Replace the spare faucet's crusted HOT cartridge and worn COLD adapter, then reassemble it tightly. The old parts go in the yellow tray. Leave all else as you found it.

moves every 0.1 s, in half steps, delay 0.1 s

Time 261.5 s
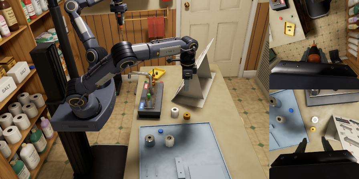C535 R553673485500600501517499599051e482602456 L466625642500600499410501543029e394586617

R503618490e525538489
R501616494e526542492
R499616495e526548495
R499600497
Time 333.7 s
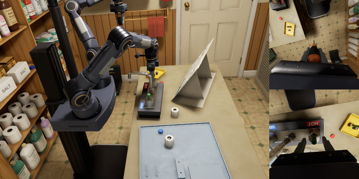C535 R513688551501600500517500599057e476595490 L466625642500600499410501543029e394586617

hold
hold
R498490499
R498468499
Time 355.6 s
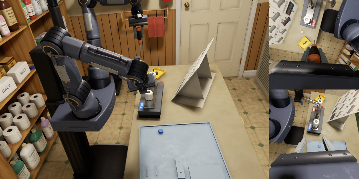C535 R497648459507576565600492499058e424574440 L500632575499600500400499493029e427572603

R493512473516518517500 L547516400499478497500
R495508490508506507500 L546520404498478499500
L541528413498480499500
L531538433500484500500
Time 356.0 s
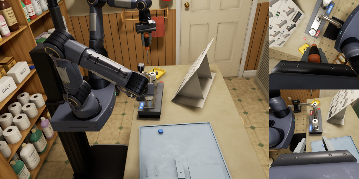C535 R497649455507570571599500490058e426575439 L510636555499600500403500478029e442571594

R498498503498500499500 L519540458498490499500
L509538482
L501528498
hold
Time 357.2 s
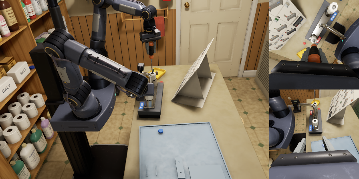C535 R497650455507571570599500490058e426574439 L513644550500600500404500474029e447571591

hold
L497504501
L497510501501500498500
L499514502
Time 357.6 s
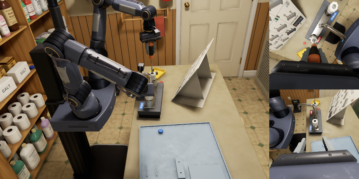C535 R497650456507571570599500490058e426574439 L513646550500600500404500473029e447571591

L499510502500508500500
L497508501500548500500
L496504502502594501500
L496504502500618500500
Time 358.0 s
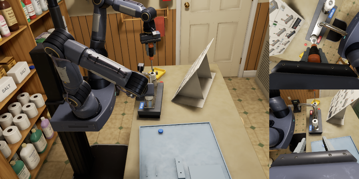C535 R497649456507571570599500490058e426574439 L513647550500600500400500506029e448571591

L497504505500622500500
L497504505500624500500
L497504505500628500500
L497504505500628500500
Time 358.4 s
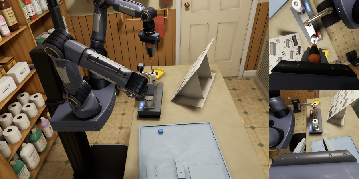C535 R497650455507571570599500490058e426574439 L512647551500600499440501580029e448572593

L498504503501626498500
L498504503501626498500
L500504504501628498500
L500504504500626500500
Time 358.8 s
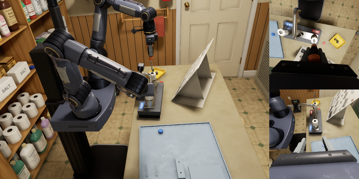C535 R497650456507571570599500490058e426574439 L512647551500600499524501597029e449572594

L501504503500624500500
L501504503501624498500
L501504503501624498500
L501504503501624498500
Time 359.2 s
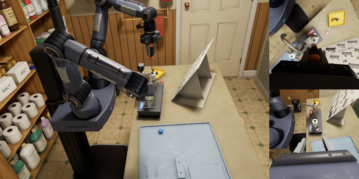C535 R497650456507571570599500490058e426574439 L513647551499600500590501544029e450573596

L502504501501626498500
L500504500500628500500
L500504500500626500500
L499504502498626499500
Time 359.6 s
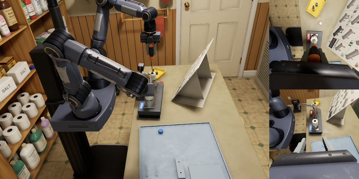C535 R497650456507571570599500490058e426574439 L513647551499600500591501459029e452574597

L497504501498626499500
L498504499500626500500
L498504499500618500500
L497504501500574500500
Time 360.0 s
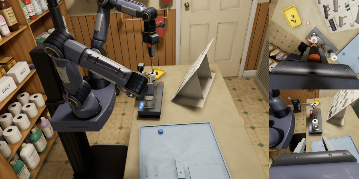C535 R497650456507571570599500490058e426574439 L513647551499600501528501404029e453575599

L497504501500532500500
hold
hold
L498496503
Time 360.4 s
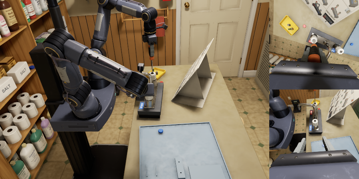C535 R497650456507571570599500490058e426574439 L513647550500600501515501401029e454575599

L498490503500492500500
L497488505500452500500
L496492502500408500500
L496498502500384500500
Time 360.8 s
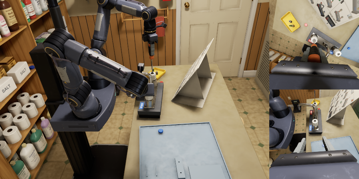C535 R497649456507571570599500490058e426574439 L513646551499600500544501410029e452575598

L497498501500376500500
L496498502501376498500
L496498502501378498500
L496500502500378500500
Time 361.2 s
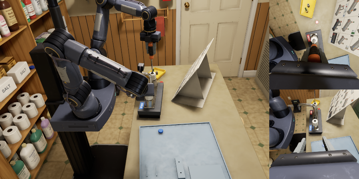C535 R497649456507571570599500490058e426574439 L513646551500600500597500476029e451573597

L497498501500376500500
L497498501500376500500
L497498501500378500500
L496498502498378499500
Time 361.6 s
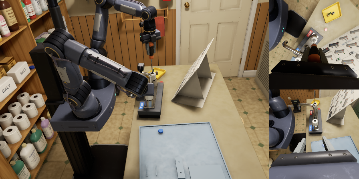C535 R497650456507571570599500490058e426574439 L513646551499600500582500558029e450573595

L496498500498376499500
L496498500500376500500
L496500500500378500500
L498500499500376500500
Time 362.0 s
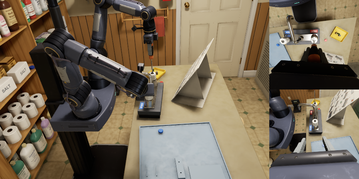C535 R497650456507571570599500490058e426574439 L512646551500600500508500600029e448572594

L498498499500378500500
L498498499500378500500
L497498501500378500500
L497498501500376500500
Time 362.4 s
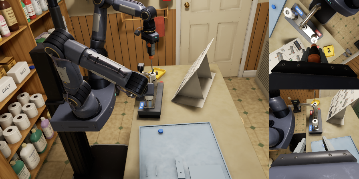C535 R497650456507571570599500490058e426574439 L512646551500600500430500571029e448571592

L498498499500376500500
L500498500500376500500
L500500500499386497500
L499508502499426497500
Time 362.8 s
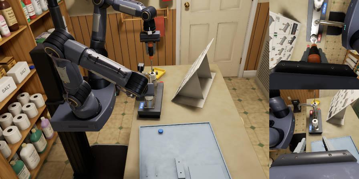C535 R497650456507571570599500490058e426574439 L513646550500600500400500495029e447571590

L497514501500468500500
hold
hold
L498504503500500500500
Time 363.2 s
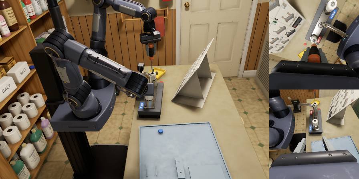C535 R497650456507571570599500490058e426574439 L513647550500600500402500480029e447571590

hold
L498506503500508500500
L496506502500548500500
L496506502500594500500
L496506502500620500500
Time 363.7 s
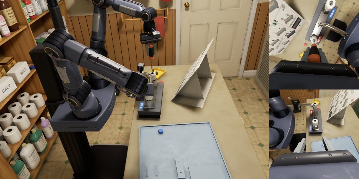C535 R497650455507571570599500490058e426574439 L513647550500600500400500501029e448571591

L496506502500624500500
L496506502501624498500
L495506504500626500500
L497506505500626500500
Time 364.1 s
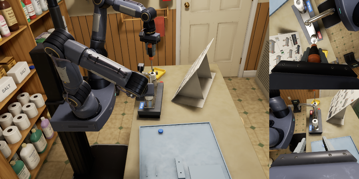C535 R497650456507571570599500490058e426574439 L512647550500600500436500577029e448572592

L498508503500624500500
L498508503500628500500
L498508503500626500500
L498508503500624500500
